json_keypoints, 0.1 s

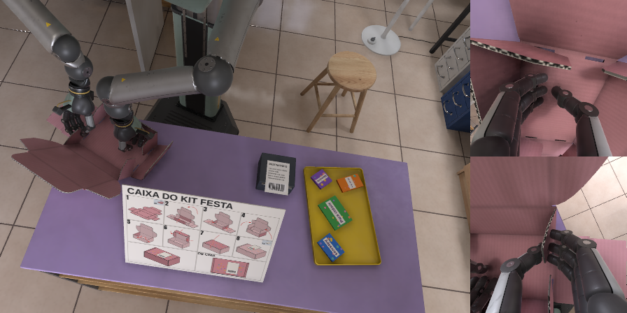R 552 -113 880, 45 2 -89, -3 -100 -4, 0, tips 0 -10 145, 23 10 147, 0 6 145, -23 2 145. L 500 45 841, 0 0 -100, 100 -3 0, 5, tips 0 14 146, 23 -10 147, 0 -9 147, -23 -15 148. Base. Camera 907 505 1899, -44 -10 -89, -41 91 10
{"right": {"points": [497.8, -115.6, 987.1, 552.3, -102.9, 880.4, 551.8, -122.9, 879.7], "thumb": [0.0, -9.8, 144.7], "index": [23.0, 9.8, 146.8], "middle": [0.0, 5.8, 145.2], "ring": [-23.0, 2.4, 145.0]}, "left": {"points": [500.8, 45.5, 961.5, 513.0, 44.8, 841.4, 487.8, 45.5, 841.5], "thumb": [0.0, 13.5, 145.5], "index": [23.0, -10.2, 146.6], "middle": [0.0, -9.3, 146.5], "ring": [-23.0, -14.9, 147.7]}, "base": [0.0, 0.0, 0.000]}

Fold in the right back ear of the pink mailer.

{"right": {"points": [496.9, -115.0, 974.6, 546.7, -101.1, 865.8, 546.6, -121.1, 865.1], "thumb": [0.0, 14.0, 130.8], "index": [23.0, -8.3, 140.6], "middle": [0.0, -5.7, 140.0], "ring": [-23.0, -6.6, 140.5]}, "left": {"points": [502.3, 45.6, 951.8, 515.7, 46.5, 831.8, 489.3, 47.1, 831.8], "thumb": [0.0, 13.5, 146.4], "index": [23.0, -10.5, 146.5], "middle": [0.0, -10.2, 146.2], "ring": [-23.0, -6.4, 147.2]}}
